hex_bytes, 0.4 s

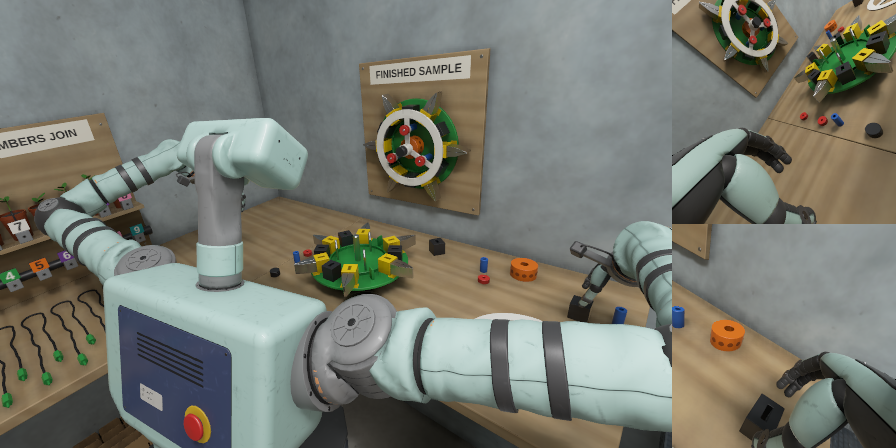R 439 454 566, -26 94 23, 68 1 74, 48, tips 13 9 104, 20 70 105, 5 70 105. L -344 343 936, 0 100 -1, -90 0 -43, 49, tips 13 -9 104, 20 -70 105, 5 -70 105. Base. Camera 1363, -4 41 91, 99 11 0

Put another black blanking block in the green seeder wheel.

7C48217F87F9816800653800800800800800800800800800800800800800800800663800800800800800800800800800800800800
